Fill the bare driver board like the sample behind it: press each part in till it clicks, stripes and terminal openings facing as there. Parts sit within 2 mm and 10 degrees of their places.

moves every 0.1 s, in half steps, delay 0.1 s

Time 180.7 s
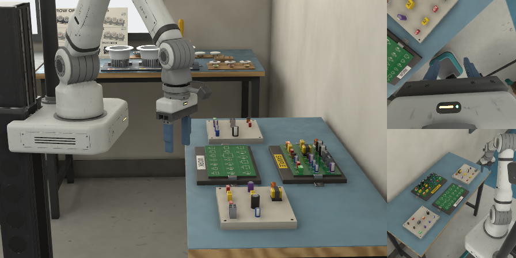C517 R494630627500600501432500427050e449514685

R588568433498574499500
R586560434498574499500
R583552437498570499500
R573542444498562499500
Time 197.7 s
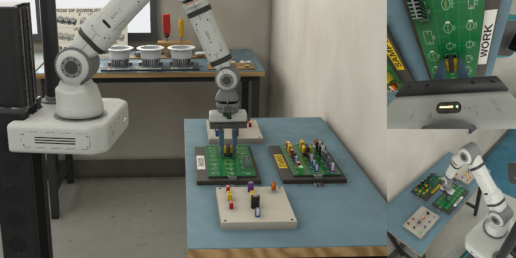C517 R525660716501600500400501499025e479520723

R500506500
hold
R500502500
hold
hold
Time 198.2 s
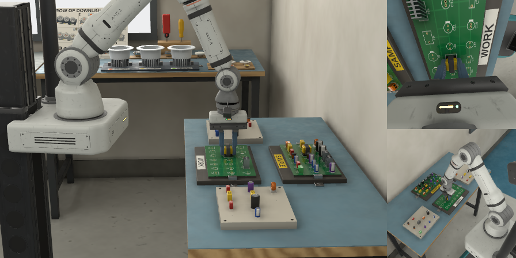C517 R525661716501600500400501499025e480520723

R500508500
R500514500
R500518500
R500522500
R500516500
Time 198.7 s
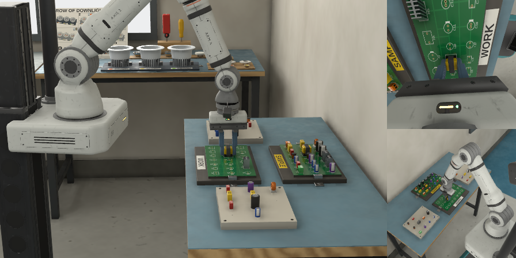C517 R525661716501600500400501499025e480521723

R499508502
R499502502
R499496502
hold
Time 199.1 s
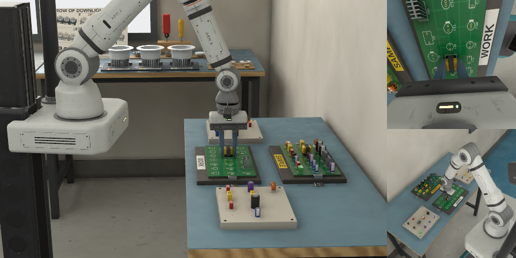C517 R525661716501600500400501499025e480521723

hold
R499496502501500498510
R500496500501500498506
hold
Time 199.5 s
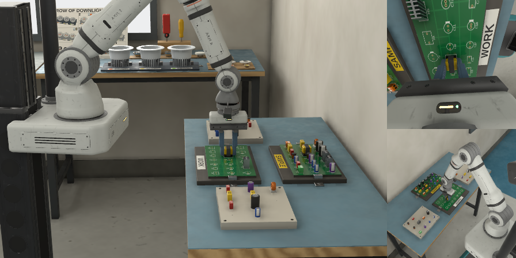C517 R525661716501600500400501499031e480520723

R500498500
R500498500
R500486500
R499472502
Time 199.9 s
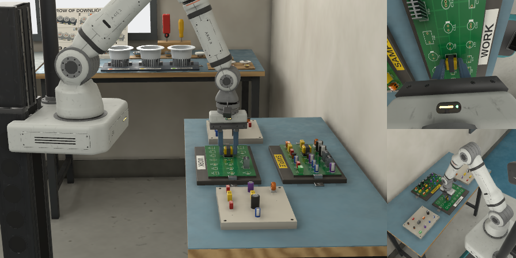C517 R525660716501600500400501499031e479520723

R499458504
R501452513
R502458534
R506470556500500500497
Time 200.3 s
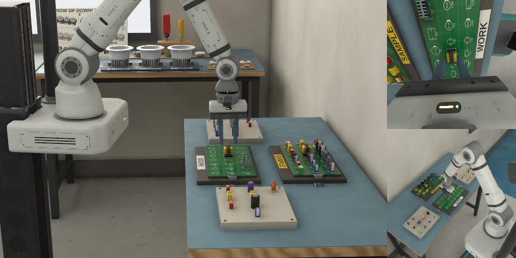C517 R525650720502600500400502499031e473514726

R510486581499500502497
R513496601
R513500611
R513500614
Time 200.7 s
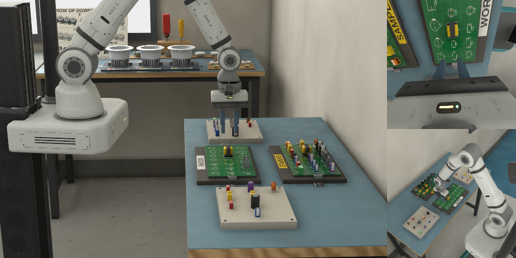C517 R527649736501600500400501499028e473514733

R513500614
R512500615
R512500615
R513498614
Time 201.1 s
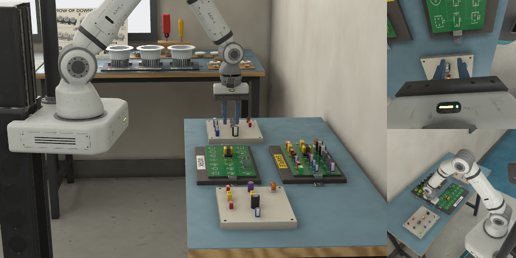C517 R530649761501600499400501499028e474516746

R512500613
R512502608
R510508594
R509512576
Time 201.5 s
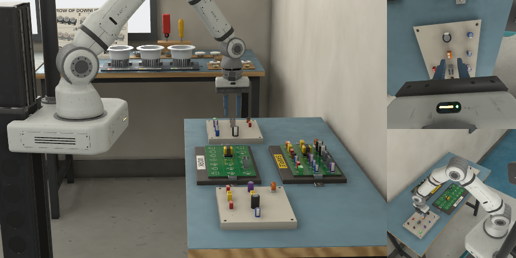C517 R532649786501600499400501499028e475521761

R505516551
R503516530
R502512511
hold
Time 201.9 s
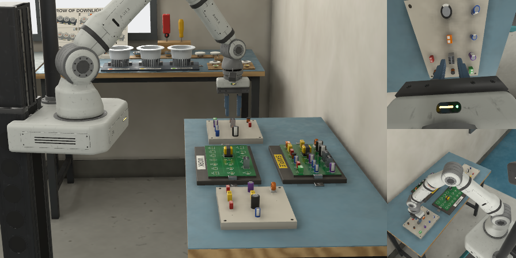C517 R533652793500600500400500499028e477524766

hold
R498500499
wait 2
R500514500
R500528500
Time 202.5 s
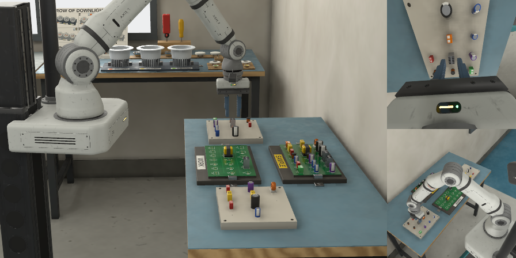C517 R533653793501600500400501499028e477524766

R500538500
R500536500
R500526500
R500516500
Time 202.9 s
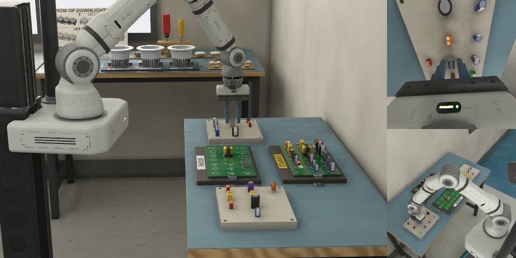C517 R533659793500600500400500499028e480528767

R500506500
hold
R500500500500500500472
hold
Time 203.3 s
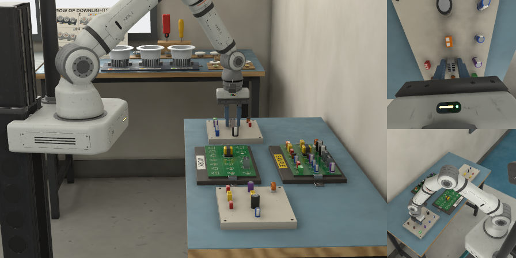C517 R533662793501600500400501499028e481530768

hold
hold
hold
hold
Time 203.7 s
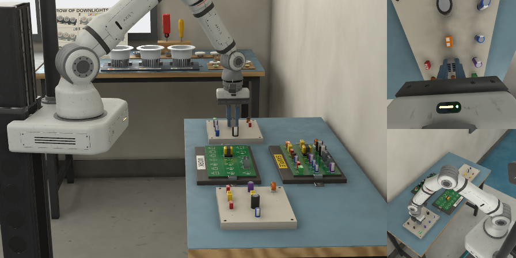C517 R533662793501600500400501499015e481530768

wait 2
R500484500
R498468499
R498450496
R499440492
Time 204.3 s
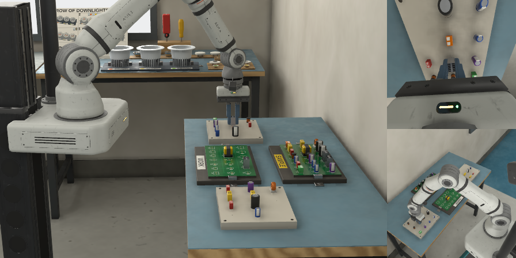C517 R533659793501600500400501499015e480528767

R501442476
R500454456
R502474430
R505490412
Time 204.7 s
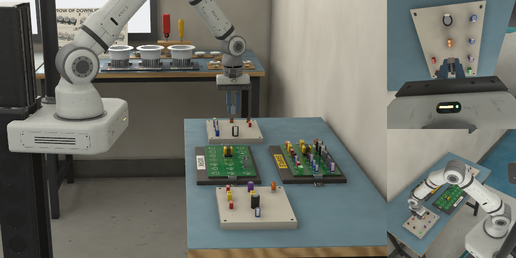C517 R533646787501600500400501499015e474519760

R504498399
R504500394
R503500391
R503500391
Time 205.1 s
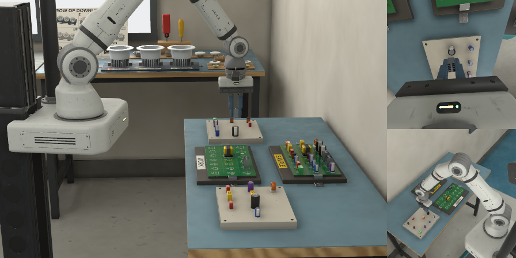C517 R534646765501600500400501499015e475517748

R503500391
R503500391
R503498391
R503498391
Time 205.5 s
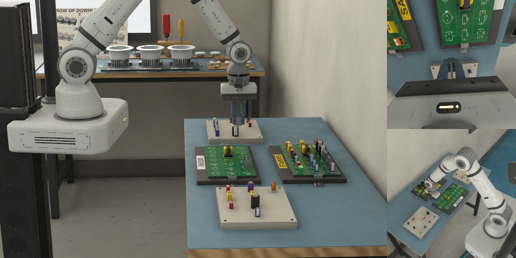C517 R535646745501600500400501499015e475516739

R502500392
R502500392
R504500394
R504502399
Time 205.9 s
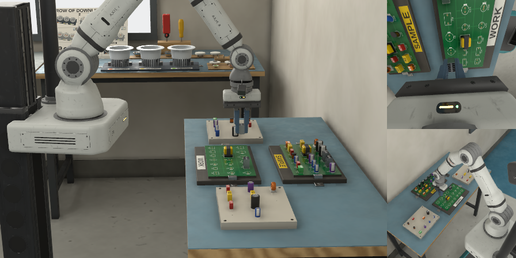C517 R536646722501600500400501499015e475516727

R503512415
R503524435
R501536461
R500544480
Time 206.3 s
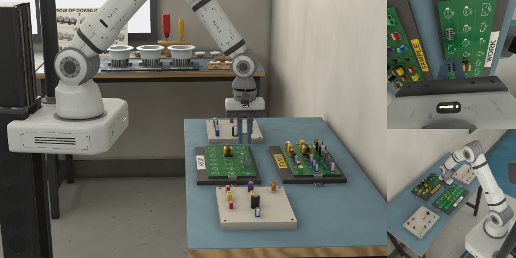C517 R537649704501600500400501499015e477519718

R500540493
R500530497
R500520500
R500512500
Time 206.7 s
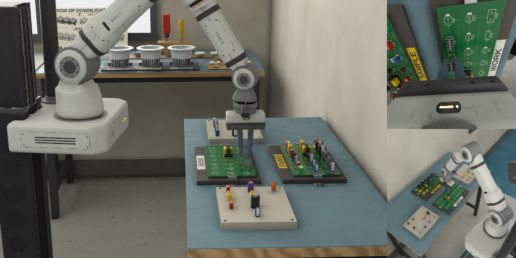C517 R537657701501600500400501499015e482524715

hold
R500502500
hold
hold
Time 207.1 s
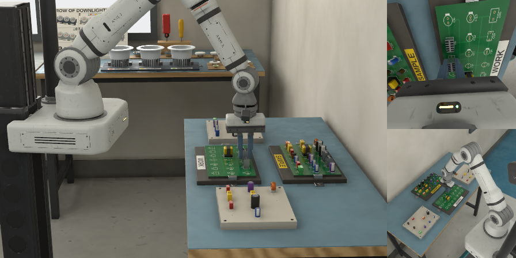C517 R537659701501600500400501499015e482525715

hold
R499502502
R497506500
R497510500
R500512500
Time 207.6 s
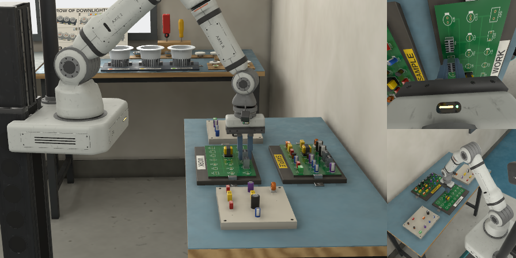C517 R536660702501600500400501499015e483525715

R500508500
hold
R500500500
hold
R500500500
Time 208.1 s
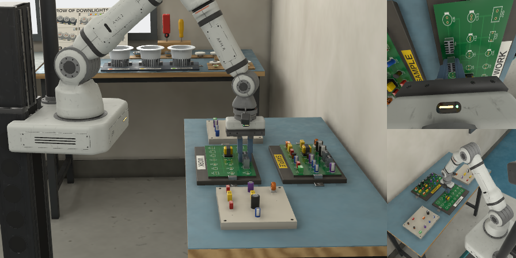C517 R537661701500600500400500499015e484526715

R500506500
R500514500
R500520500
R500522500
R500518500
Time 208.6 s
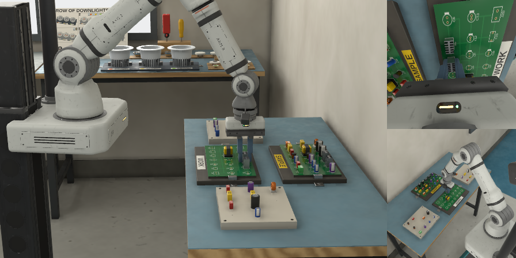C517 R537661701501600500400501499015e484527715

R500512500
R500504500
R500498500
R500496500
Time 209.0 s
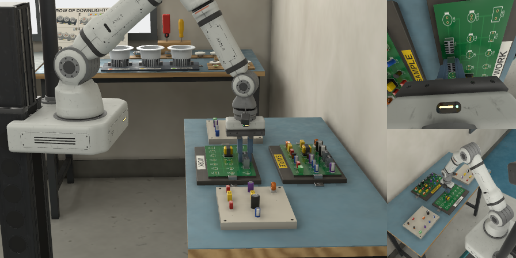C517 R537661701501600500400501499015e484526715

hold
hold
R500496500500500497510
R500496500500500497506
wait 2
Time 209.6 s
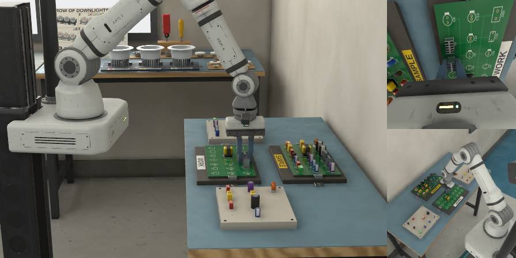C517 R537660701501600500400501499024e483526715

R500494500
R500480500
R498464499
R499452494
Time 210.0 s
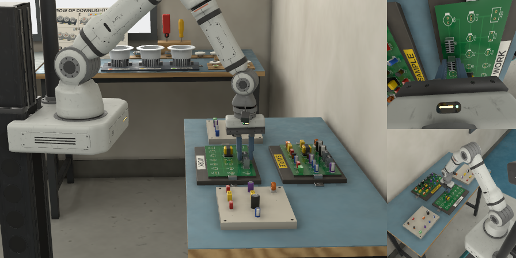C517 R537659701501600500400501499021e482525715

R504452481
R510462463
R515478442499500502508
R520492423
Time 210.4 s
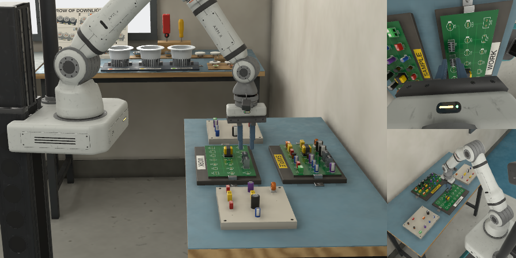C517 R538649697502600500400502499021e478521714

R523500411
R525500405
R524500403
R524500403500500500500
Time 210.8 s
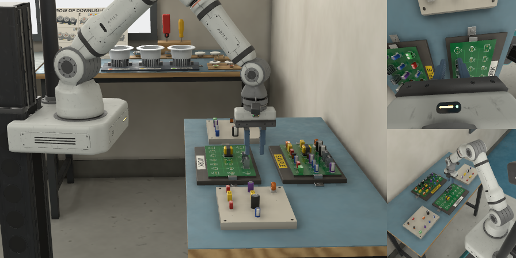C517 R543648680501600500400501499029e480525705

R525500405
R525500405
R523504415
R519512427500500500500
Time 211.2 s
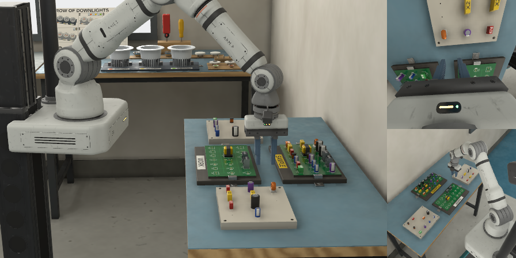C517 R548648660501600500400501499029e482534695

R513516448
R508518466
R503514485
R502508494
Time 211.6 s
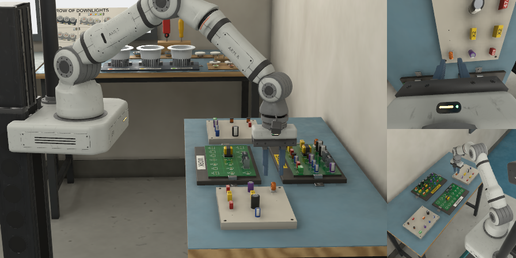C517 R551652648501600501400501499029e484542688

R501502498
hold
hold
R499512502
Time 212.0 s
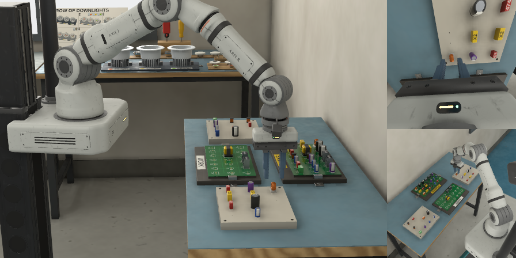C517 R551653647501600500400501499029e485543688

R500526500
R500536500
R500534500
R500524500
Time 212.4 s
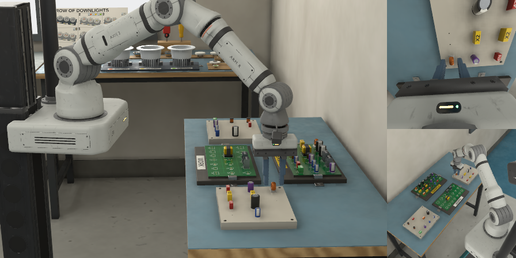C517 R551658647501600500400501499029e486545687

R499514502
R500506500
hold
hold
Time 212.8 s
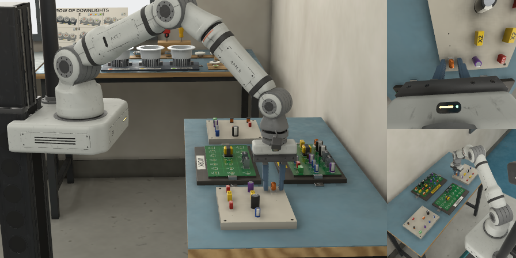C517 R551661647501600500400501499029e487547686

R500498500500500500471
hold
hold
hold
hold
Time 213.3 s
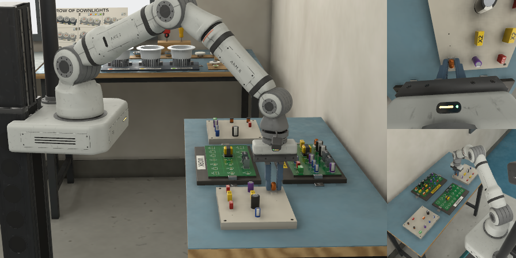C517 R551661647501600500400501499012e487547686

hold
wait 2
R500486500
R500470500
R498450503
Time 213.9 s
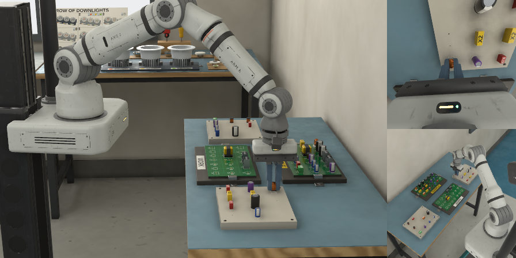C517 R551660647501600500400501499010e487547686

R496440509
R497442525
R494454542
R489474566
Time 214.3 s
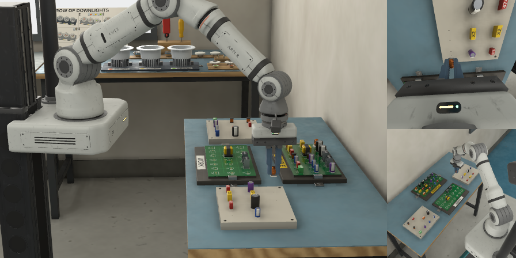C517 R551648651501600500400501499010e483537691

R486488584
R484498597
R482500603
R480500605
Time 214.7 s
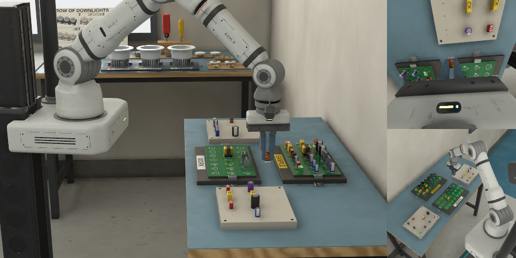C517 R548646666501600500400501499010e481530698

R483498604
R483498604
R483500604
R482500603
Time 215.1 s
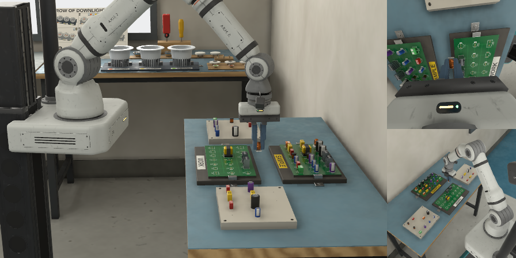C517 R544646688501600500400501499010e479523710

R482500603
R482498603
R482498603
R483500601
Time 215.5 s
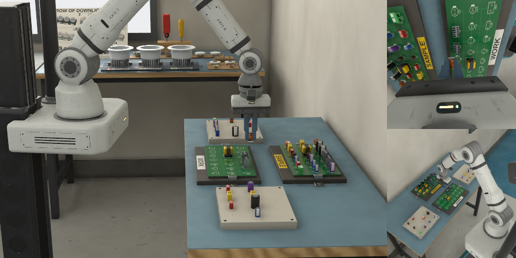C517 R540646709501600500400501499010e477519721

R484502597
R487512582
R490524562
R492538538
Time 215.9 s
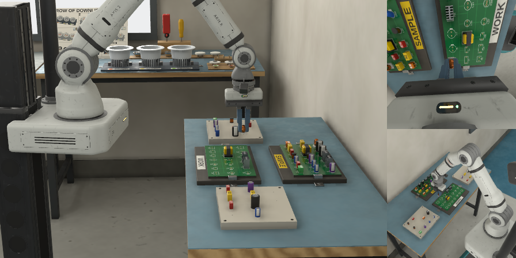C517 R537646729501600500400501499010e476517731

R497542520
R500538507
R500532503
R500522500
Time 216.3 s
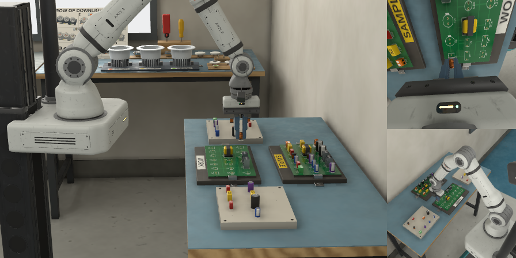C517 R536655735500600500400500499010e482521734

R500512500
hold
R498502499
hold
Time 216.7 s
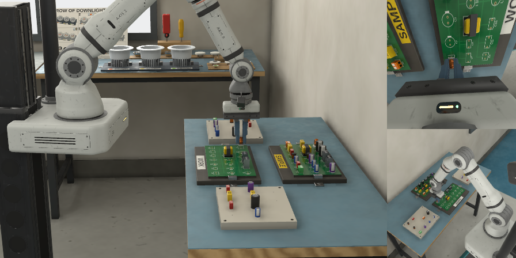C517 R536658735500600500400500499010e483522734

R500500500
hold
hold
R500502500
R500506500
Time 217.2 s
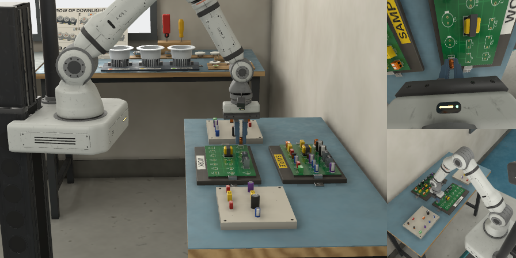C517 R536658735500600500400500499010e483523734

R500510500
R500512500
hold
R500502500
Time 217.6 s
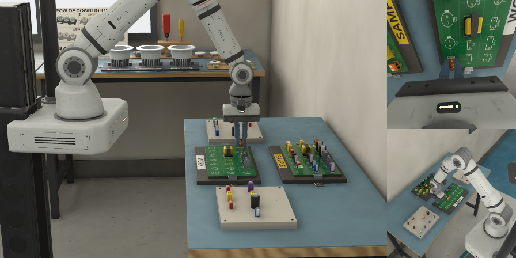C517 R536660735500600500400500499010e484524734

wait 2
R500508500
R500516500
R500520500
R500522500
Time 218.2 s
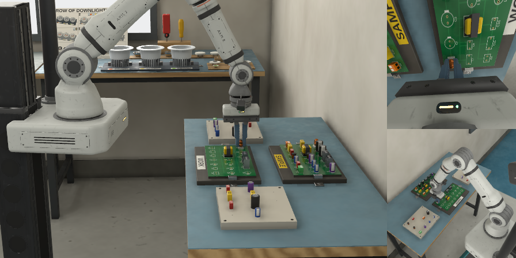C517 R536660735501600500400501499010e484524734

R500516500
R500510500
R500502500
R500496500
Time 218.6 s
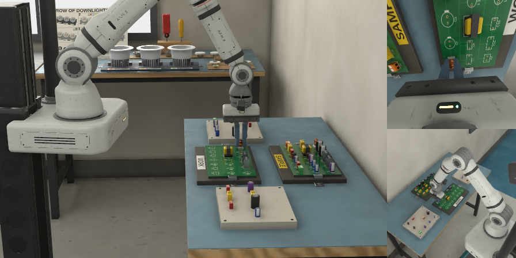C517 R536660735500600500400500499010e484524734

R500494500
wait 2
R500494500501498498510
R500494500501498498507
R500494500500500500500
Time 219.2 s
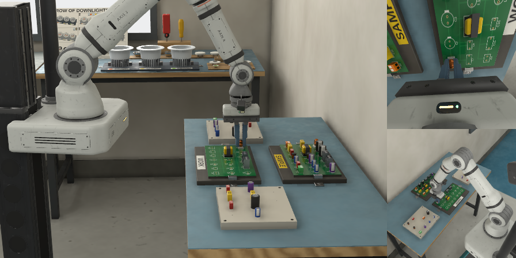C517 R536660735501600500400501498012e484523734

hold
R500494500
R500482500
R498466503
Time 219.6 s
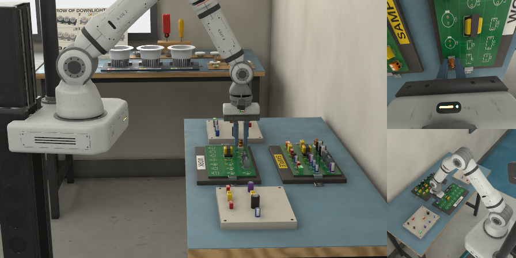C517 R536659735500600500400500498017e483523734

R497456508
R497456520
R497468538
R497482558500500500518
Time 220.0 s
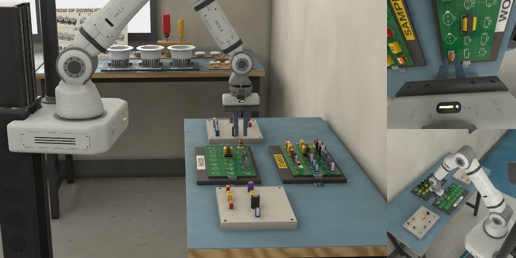C517 R536650738501600500400501498017e478518736

R496492574
R493498584
R493500587
R495504581
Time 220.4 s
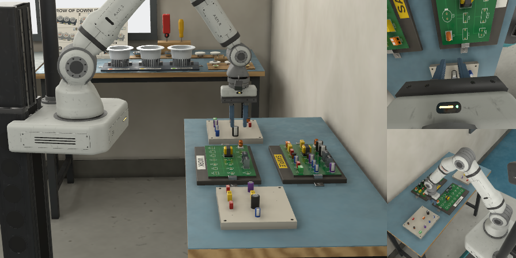C517 R535649751501600500400501498033e476517743

R496512569
R498516550
R498518530
R499514514
